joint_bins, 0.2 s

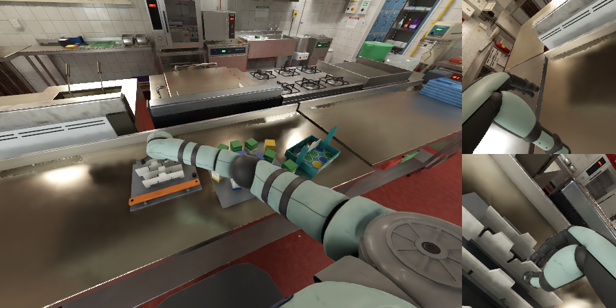R joints 72 5 -52 51 44 -79 81, 633 45 67, 7 0 -100, 100 0 7, 16, tips 13 25 104, 17 53 105, 4 54 105. L joints 130 113 -112 111 -133 95 -148, 420 504 335, 0 0 -100, -77 -64 0, 81, tips 13 10 103, 18 -89 104, 3 -90 105. Torso joints 296. Base. Head -22 41. Camera 109 -29 567, 65 -28 -71, -37 -93 3

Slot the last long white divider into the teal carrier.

128 128 128 128 128 128 128 34 128 131 128 128 125 128 128 126 128 128 128 128 128 128 128 128 255 128 128 128 128 128 128 128 128 128 128 128 128 128 128 128
